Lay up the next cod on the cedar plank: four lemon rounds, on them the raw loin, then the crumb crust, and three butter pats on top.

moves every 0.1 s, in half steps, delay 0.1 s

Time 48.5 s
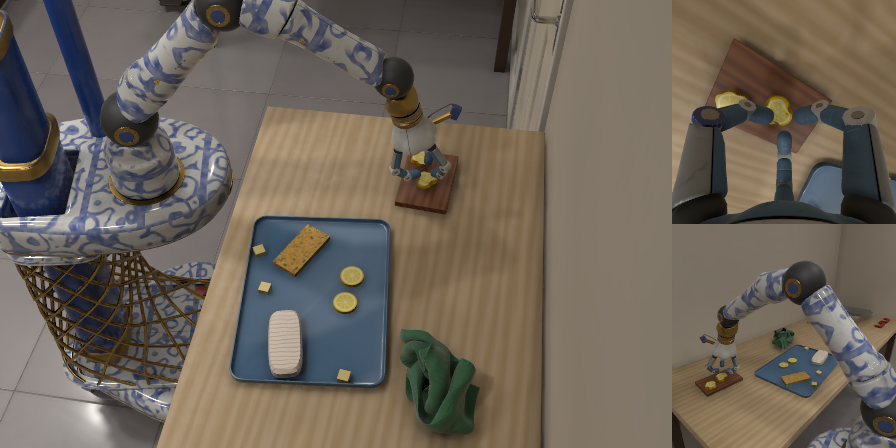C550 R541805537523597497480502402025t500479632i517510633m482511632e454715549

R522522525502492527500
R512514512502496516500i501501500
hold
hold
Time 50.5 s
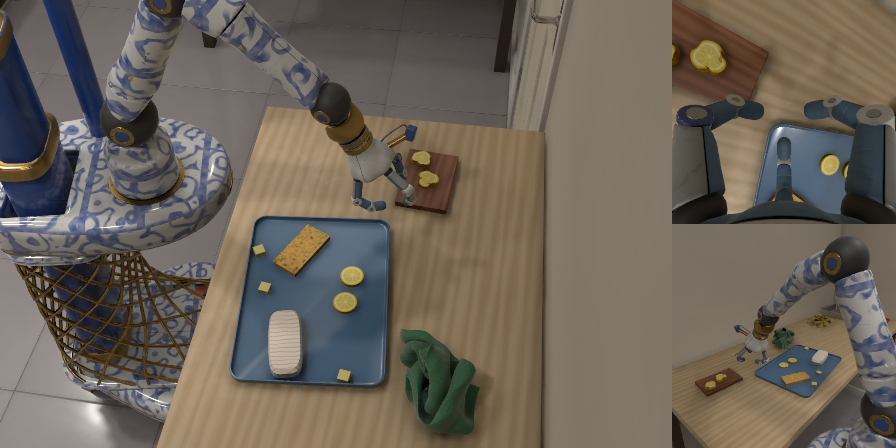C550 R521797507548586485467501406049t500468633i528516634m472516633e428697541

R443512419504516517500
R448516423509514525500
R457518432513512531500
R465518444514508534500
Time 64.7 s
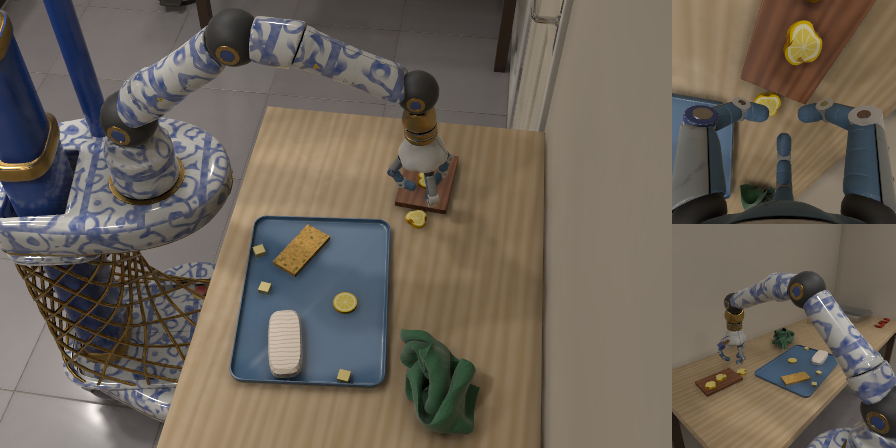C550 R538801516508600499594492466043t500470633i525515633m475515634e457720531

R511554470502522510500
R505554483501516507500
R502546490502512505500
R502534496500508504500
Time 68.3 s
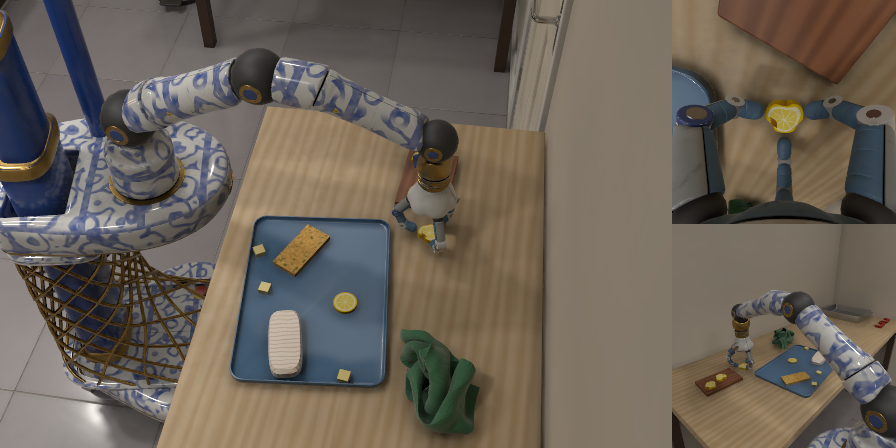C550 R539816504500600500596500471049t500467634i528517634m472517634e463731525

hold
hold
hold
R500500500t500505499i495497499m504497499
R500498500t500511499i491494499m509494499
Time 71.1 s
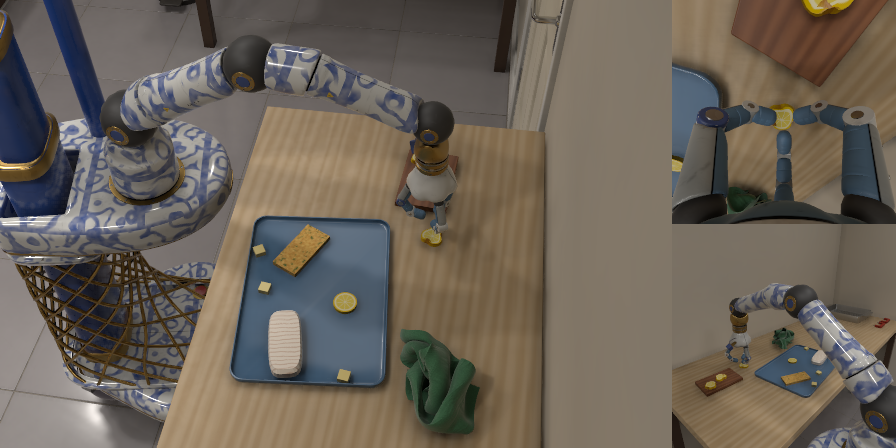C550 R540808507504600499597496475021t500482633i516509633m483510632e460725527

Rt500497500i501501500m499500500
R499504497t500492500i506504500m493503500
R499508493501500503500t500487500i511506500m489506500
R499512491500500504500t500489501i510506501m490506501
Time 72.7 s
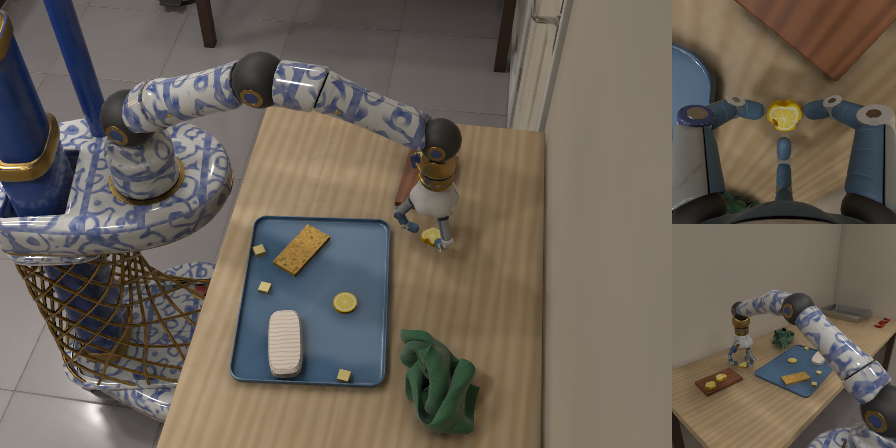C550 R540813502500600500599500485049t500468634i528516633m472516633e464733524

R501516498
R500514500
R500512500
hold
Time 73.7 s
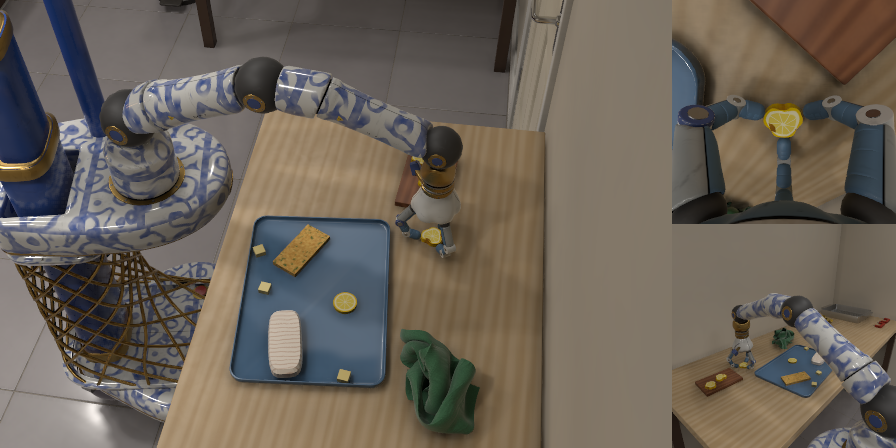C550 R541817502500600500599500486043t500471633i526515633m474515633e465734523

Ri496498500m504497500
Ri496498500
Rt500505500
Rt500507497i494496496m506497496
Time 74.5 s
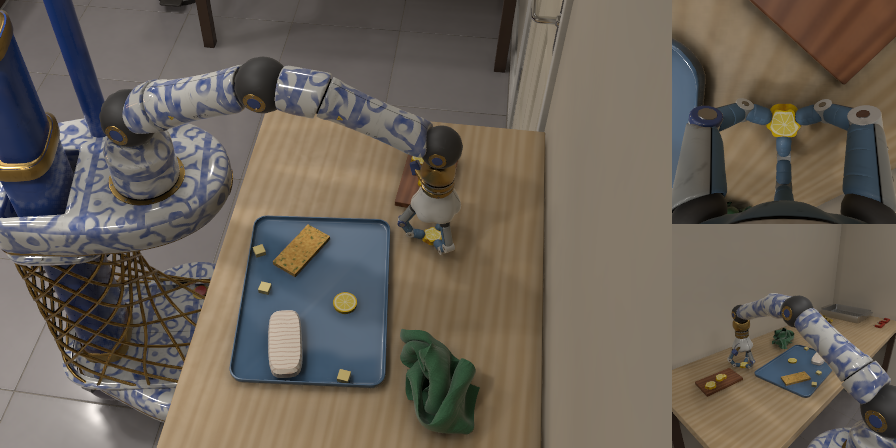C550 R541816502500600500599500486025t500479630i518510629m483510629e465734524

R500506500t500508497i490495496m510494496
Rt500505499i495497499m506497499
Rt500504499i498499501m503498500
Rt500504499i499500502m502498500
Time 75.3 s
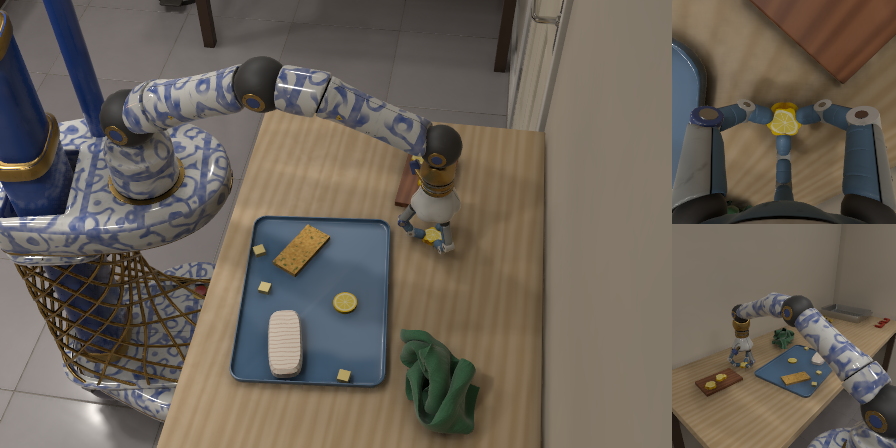C550 R541816502500600500599500486030t500478633i520512632m480511632e464734524

Ri498498499m502499499
R500504500t500502499i498498500m502499500
R500498500
R501486507
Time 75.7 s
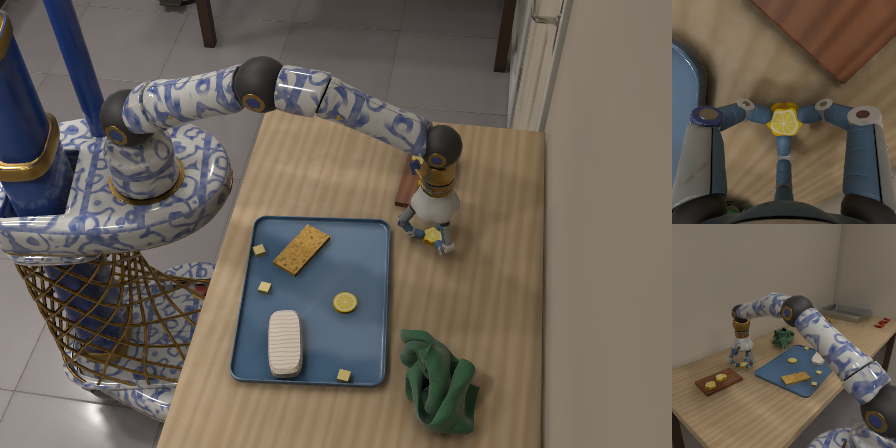C550 R541816502500600500599500486032t500477633i521512633m479512633e464734524

R504472517i498499499
R504466541m502499499
R508470569t500497500i501501500m498501500
R511484587m498501500
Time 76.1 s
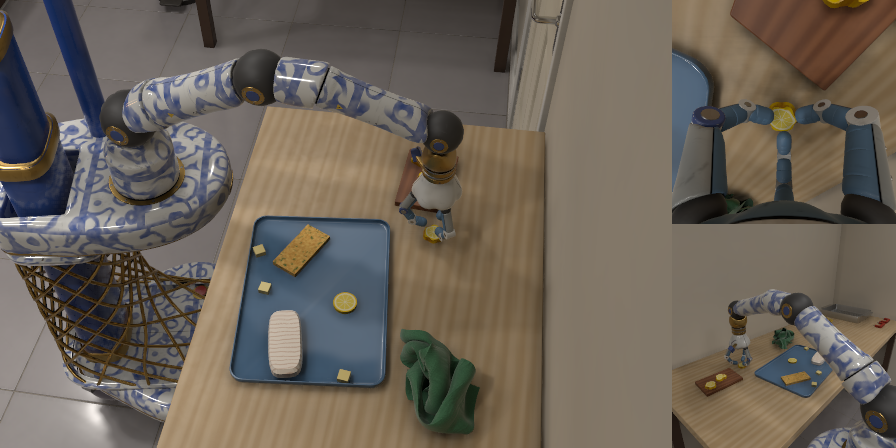C550 R542810510500600500599500486028t500478632i519511632m481511633e464730528

R509498571
R505502535
hold
hold
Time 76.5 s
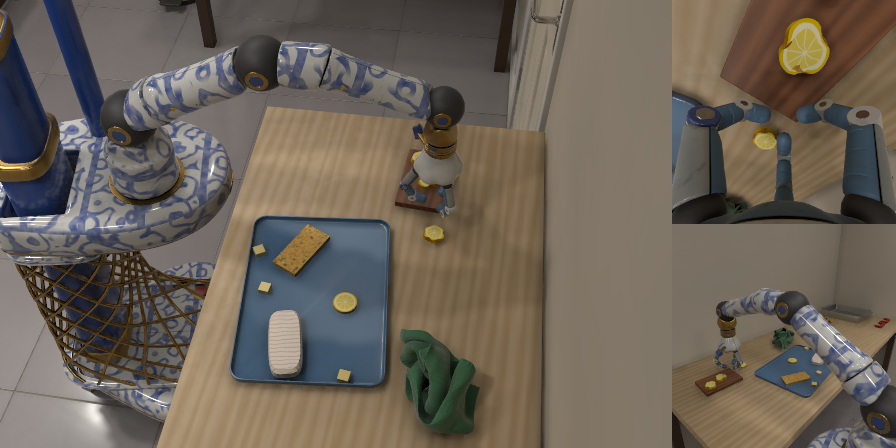C550 R543810519500600499599500486032t500475632i521512633m479512633e464729532

R498486499500504500500t500497500i503502500m497502500
R499474497500510500500t500492501i508504501m492504501
R499466493501518498500
R498468488501526498500
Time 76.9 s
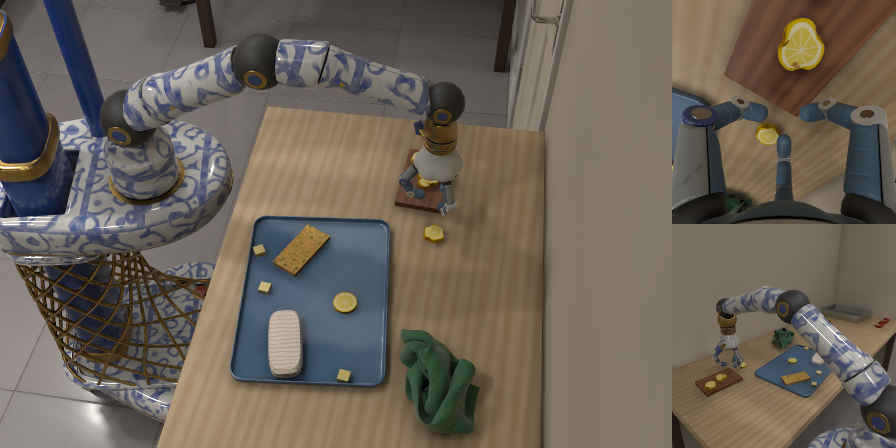C550 R543806519500600500598499479045t500469633i526515633m474515633e463728532

R497472481500532500500i502501500m498501500
R499476478500536500500
R498482473500538500500
R497488471501538498500
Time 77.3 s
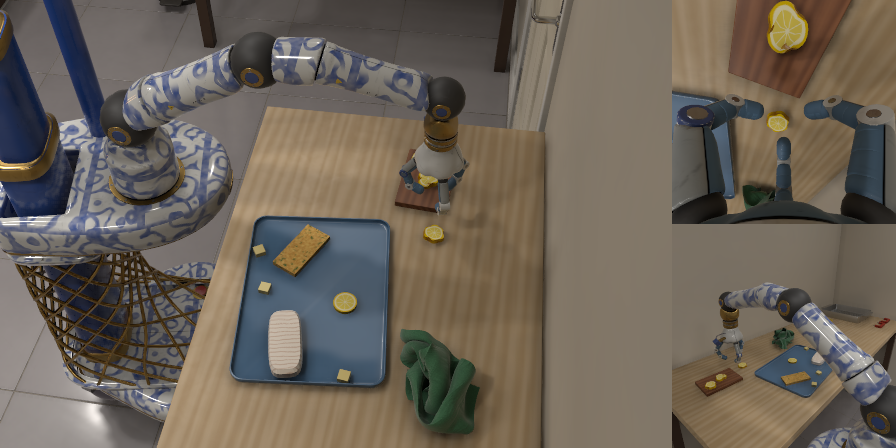C550 R542800514501600500589499455049t500467633i528516633m472516633e463727532

R497498471502538501500
R495506470500538500500
R497512472500538500500
R498518475500538500500
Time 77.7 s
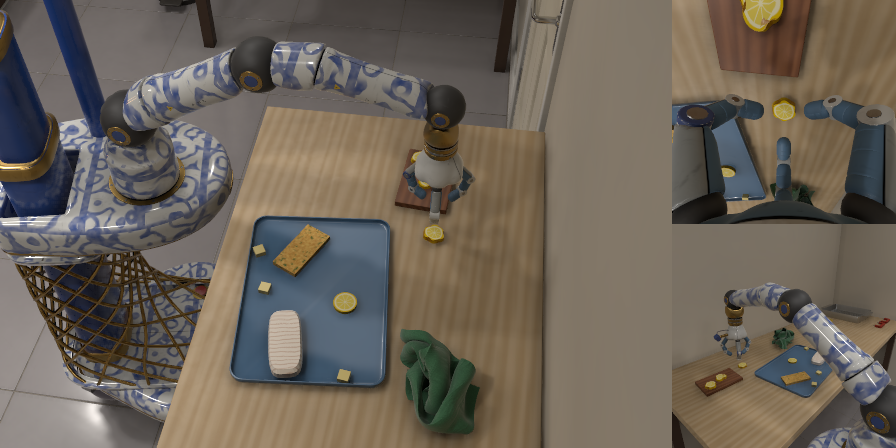C550 R542801508501600500574499432049t500467633i528516633m472516633e463728530

R498524480500538500500
R498528484500536500500
R498528488500532500500
R499530491500528500500
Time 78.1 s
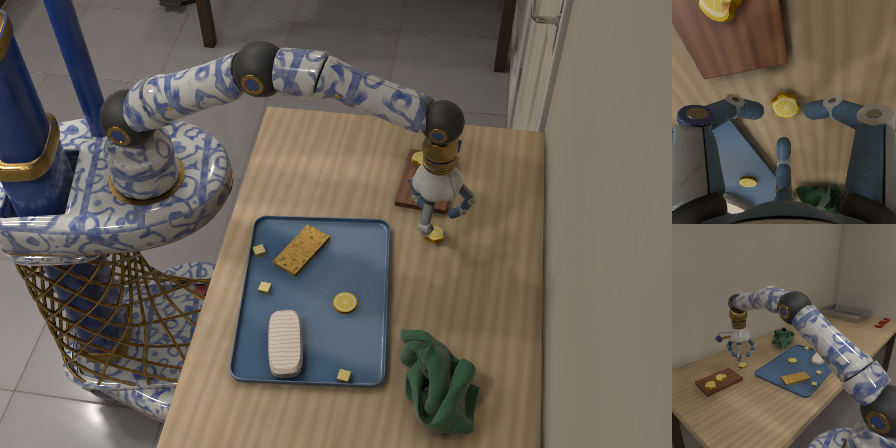C550 R541807505501600500554500416049t500467633i528516633m472516633e464731529

R501532494500524500500
R499528497502516501500
R500516500500508500500
hold
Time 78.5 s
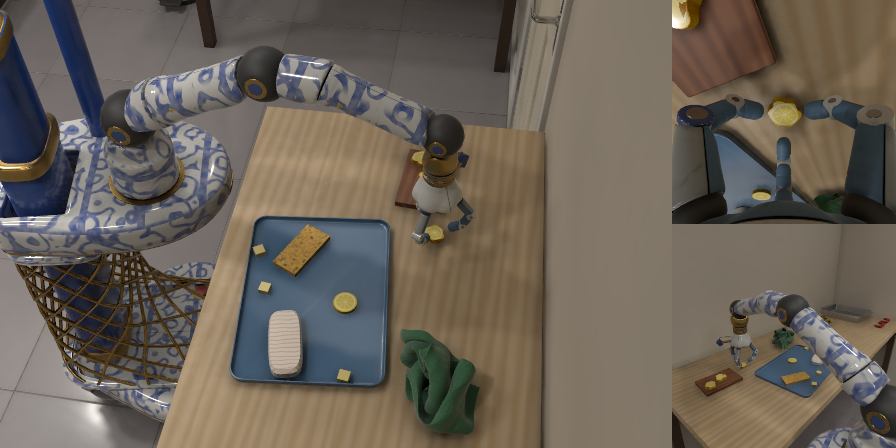C550 R541812504500600500542500409049t500467633i528516633m472516633e465733529

hold
hold
R499506497502502501500
R500514496501504503500
R500518496
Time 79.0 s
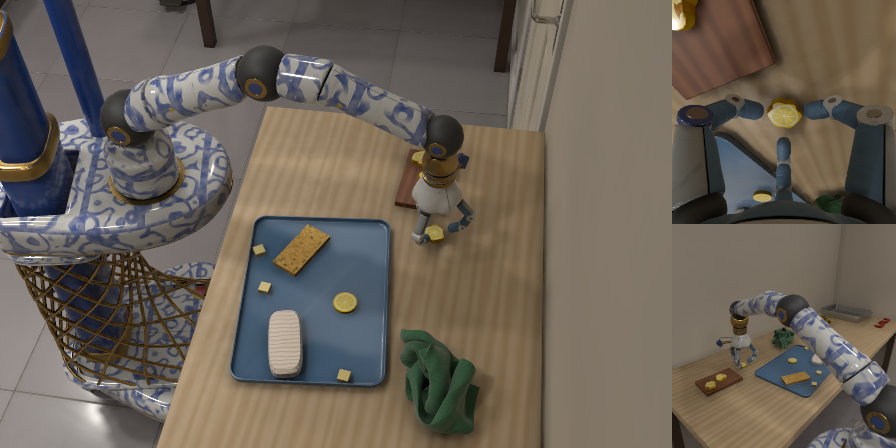C550 R541813504500600500541500409049t500467633i528516633m472516633e466734529

R501518498
R500516500
R500514500
hold
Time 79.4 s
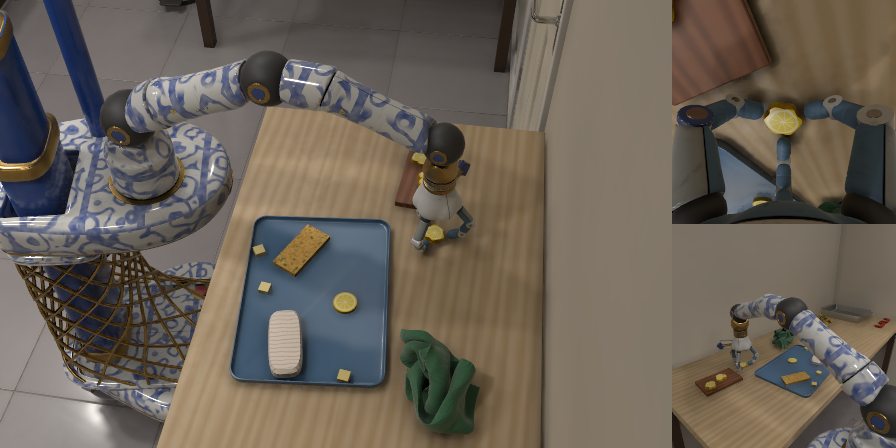C550 R541817503499600500541501409049t500467633i528516633m472516633e467735528

hold
R500500500t500503499i497499499m503499499
Rt500508499i493496499m508496499
Rt500511500i490494500m510494500
Rt500508500i494497500m504498500
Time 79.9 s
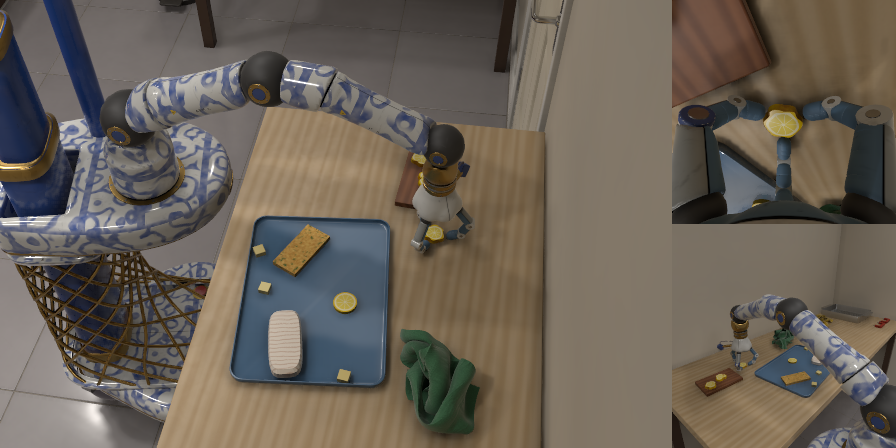C550 R541817503499600500541501409039t500473633i524514632m476514632e467735528

Rt500505500i496497500m504498500
Rt500501499i498499499m502499499
hold
hold
hold
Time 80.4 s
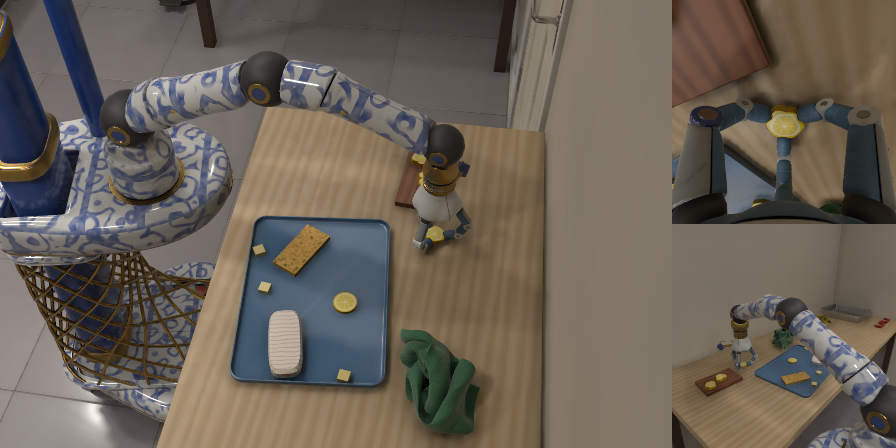C550 R541817503499600500541501409033t500476633i522513633m479512633e467735528

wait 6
R500496500
R499490502
R497478507
R492468518
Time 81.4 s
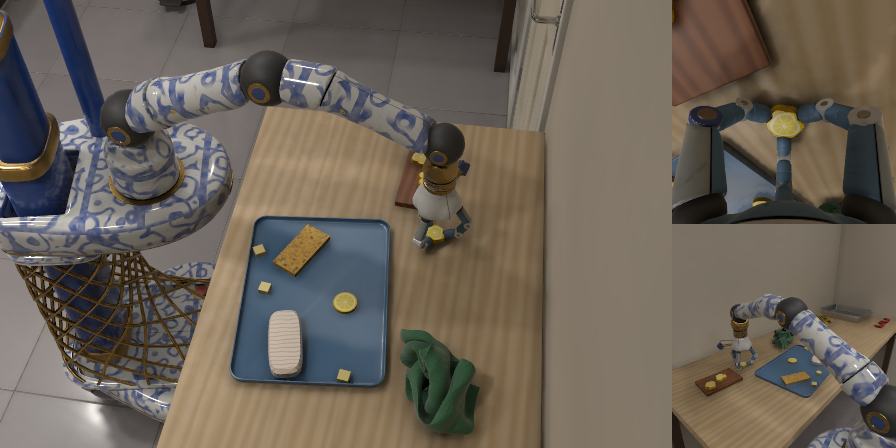C550 R541815504499600500541501409033t500476633i522513633m479512633e466734529

R486466538
R479474559
R476484577
R474492582
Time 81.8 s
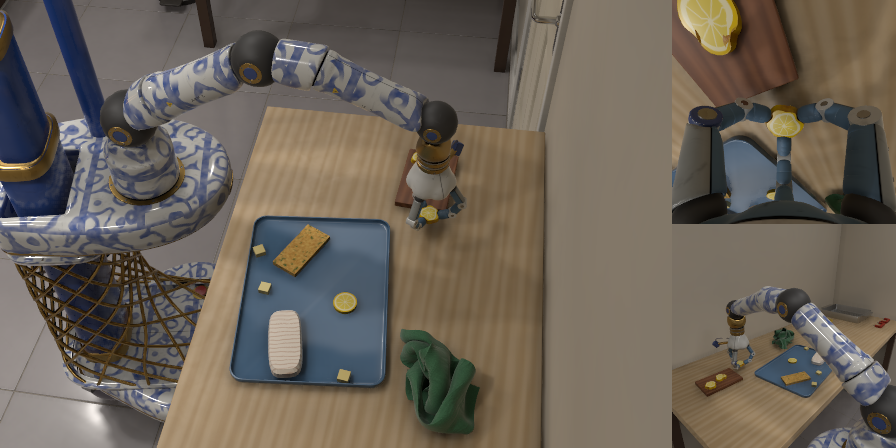C550 R537809515500600500541500409033t500476633i522513633m479512633e462725535

R475502574
R479510559
R486516538
R492518523
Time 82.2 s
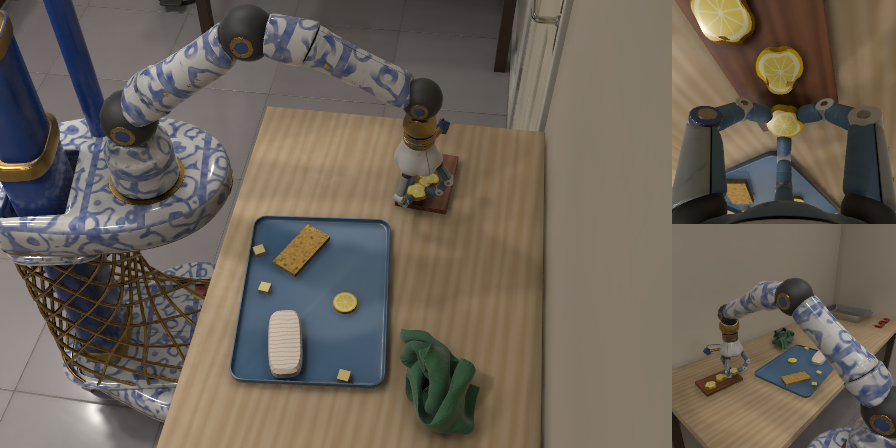C550 R533811528499600500541500409033t500476633i522513633m479512633e458719542

R498512510
hold
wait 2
Rt500500499i499499499m501499499
Rt500497500i502501500m498501500
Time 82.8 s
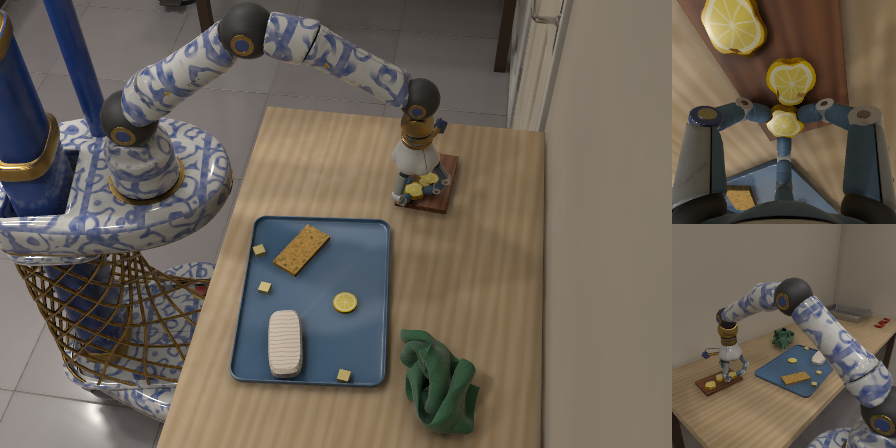C550 R533813529499600500541500409033t500476633i522513633m479512633e459719542

Rt500494500i505503500m494503500
Rt500493500i506503500m494504500
hold
hold
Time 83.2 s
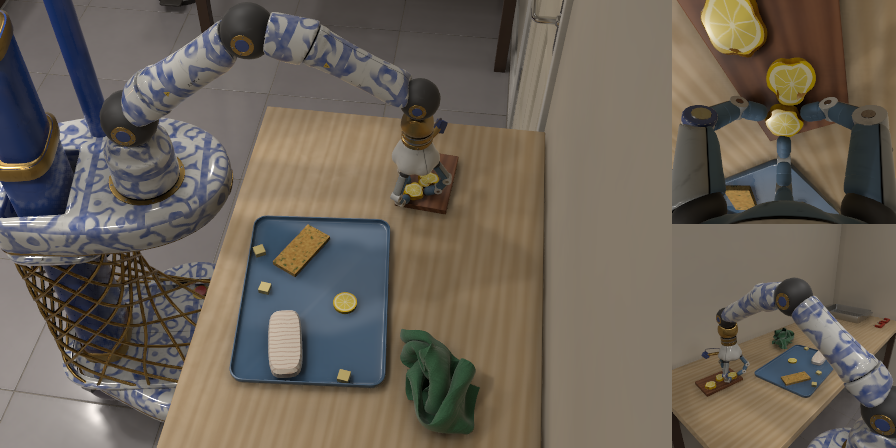C550 R533813529499600500541500409046t500469633i526515633m474515633e459719542

hold
R498498499
R500496500
R500494500
R497486497
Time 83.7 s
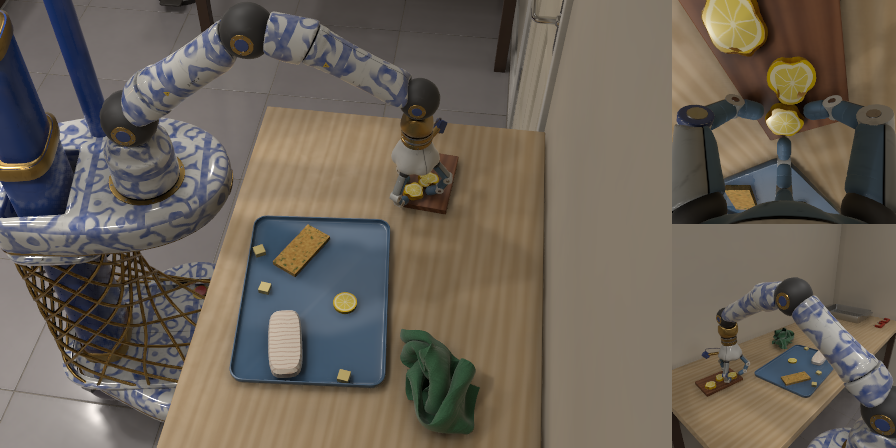C550 R533812529499600500541500409049t500467633i528516633m472516633e458719542

R494474489499500497500
R490470483499502491500
R486476477496506483500
R482480471496508474500
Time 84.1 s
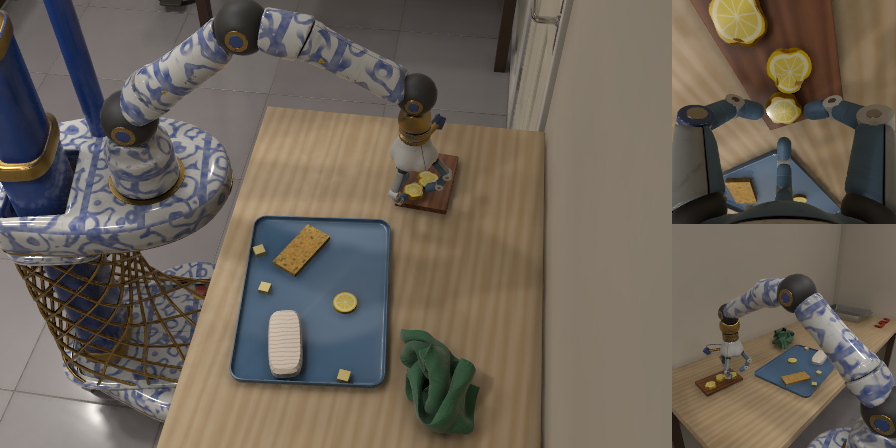C550 R531808526504600500540498408049t500467633i528516633m472516633e453714542

R477482466495510470500
R473484460494512467500
R472486458493514466500
R470488453493516466500
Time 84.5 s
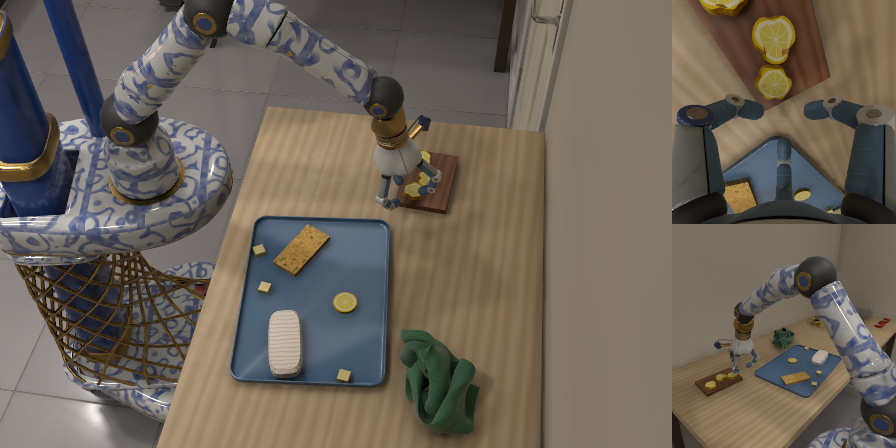C550 R527804519525597495531487406049t500467633i528516633m472516633e440703541

R466490447494518469500
R462492441497522472500
R460492431499528478500
R457494423502532486500
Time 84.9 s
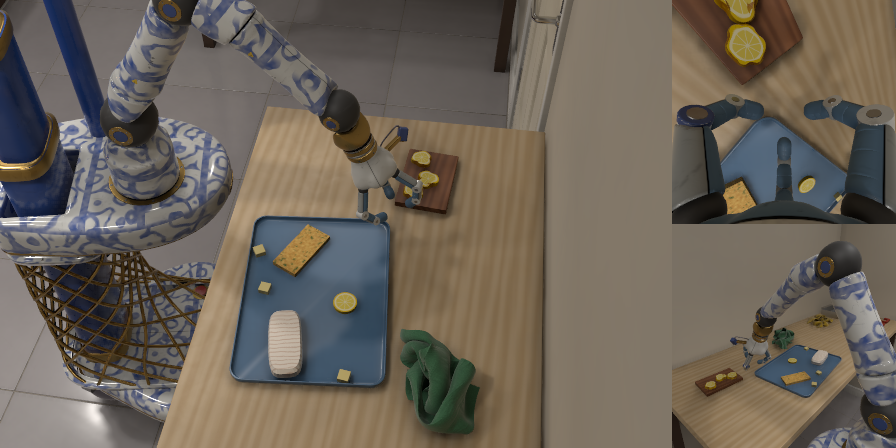C550 R520802507544589487513479403049t500467633i528516633m472516633e430698539

R454498420505536493500
R453502417507536499500
R455504418509534504500
R457506421511532509500
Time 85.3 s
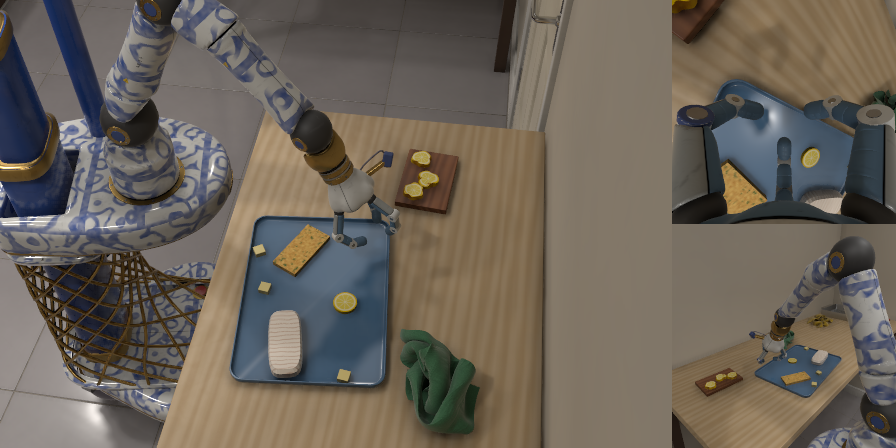C550 R511802490544587479488482402049t500467633i528516633m472516633e428697536

R464508432514528517500
R469508439517522522500
R475510446520518526500
R477512451519516528500
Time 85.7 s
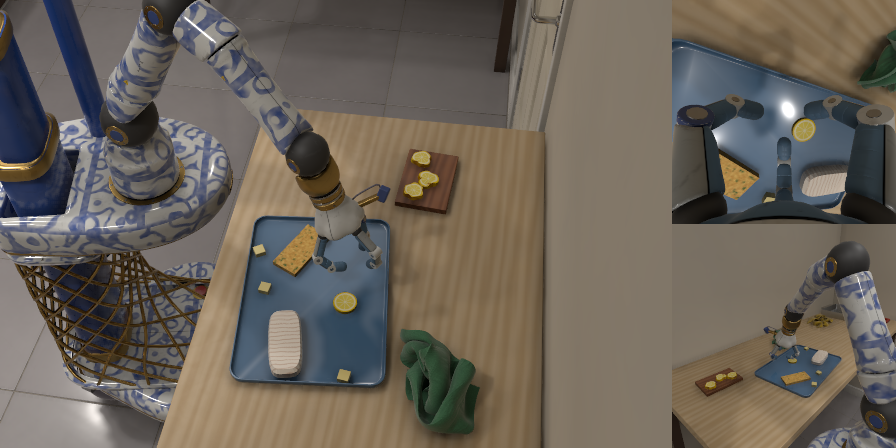C550 R503803476528594482471490405049t500467633i528516633m472516633e434701530

R479516456521514528500
R481518462519512528500
R485518468518508523500
R488520477514506519500
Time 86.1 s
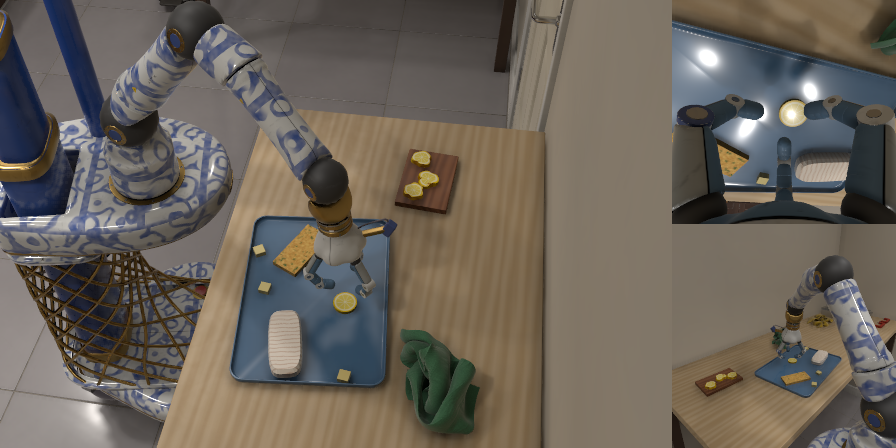C550 R498807467508600494463497407049t500467633i528516633m472516633e443710523

R492522483510504513500
R495520491506502507500
R499510497
hold
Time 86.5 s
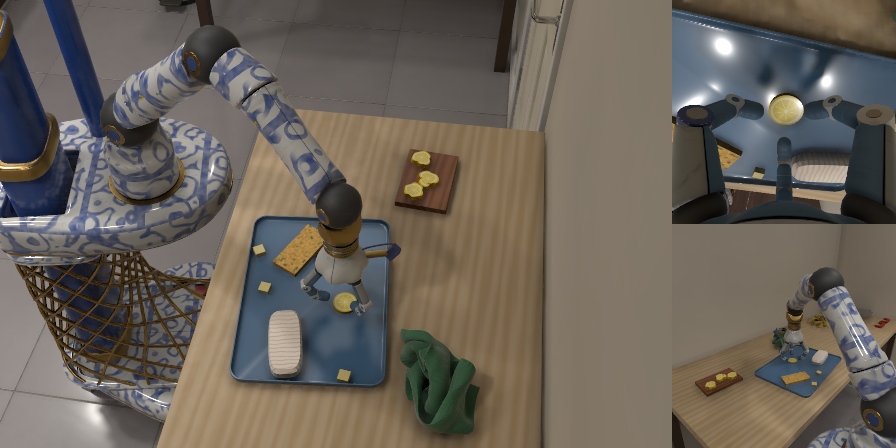C550 R496811465500600501461500408049t500467633i528516633m472516633e447714519

hold
hold
R502506496
R502514494498500499500
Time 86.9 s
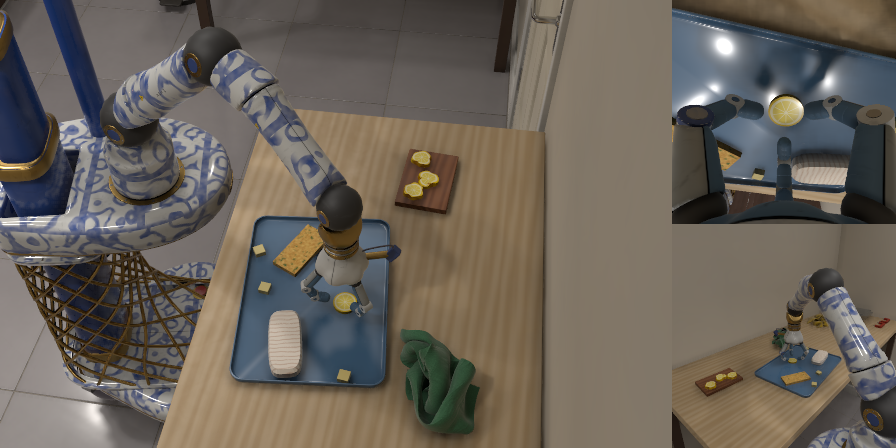C550 R497811464500600500461500408049t500467633i528516633m472516633e447715519

R502518494
R502518501
R503512508
R506506518
